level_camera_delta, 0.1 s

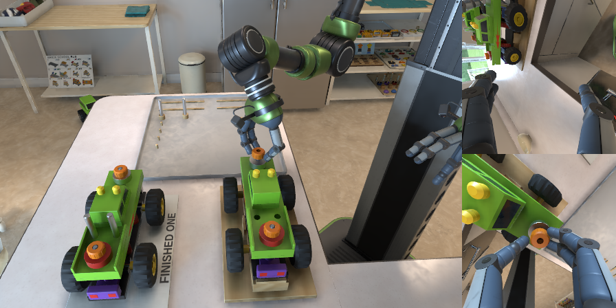R 65 476 604, -2 100 3, -70 -4 71, 27, tips 0 -25 145, 12 21 147, -12 18 147. L 425 467 533, -66 72 -23, 68 69 23, 126, tips 0 75 145, 12 -74 147, -12 -74 147. Base. Camera 1567, 0 63 78, 100 0 0

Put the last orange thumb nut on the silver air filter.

R500500498500519500497t500504501i500501500m500499500 L500500500500500500500 B500500500
